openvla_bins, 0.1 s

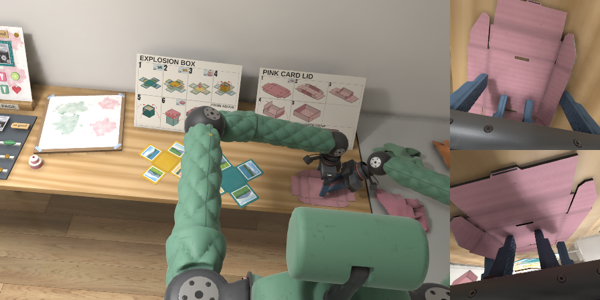R 400 135 1638, -71 42 56, -7 75 -66, 30. L 367 118 1634, -7 67 74, 8 -73 67, 110. Base. Camera 1314, 6 -66 -75

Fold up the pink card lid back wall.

128 128 128 128 128 128 70 127 131 125 128 128 128 255 128 128 128
